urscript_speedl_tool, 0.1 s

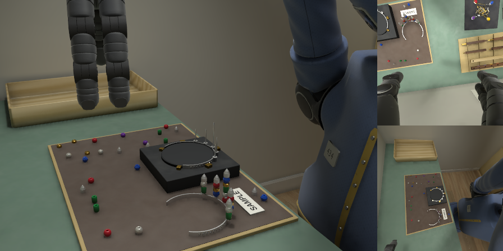R -102 109 460, 0 100 1, 22 1 -98, 152, tips 0 -92 177, 15 90 178, -15 90 178. Base. Camera 1262, 0 37 93, 100 0 0

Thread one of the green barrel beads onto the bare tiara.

speedl(in_tool([0.006, -0.013, -0.006, -0.02, -0.01, 0.00]), a=5)
rq_move(0)
set_thumb([0.000, 0.000, 0.000])
set_index([0.000, 0.000, 0.000])
set_middle([0.000, 0.000, 0.000])
set_base([-0.115, -0.186, 0.00])
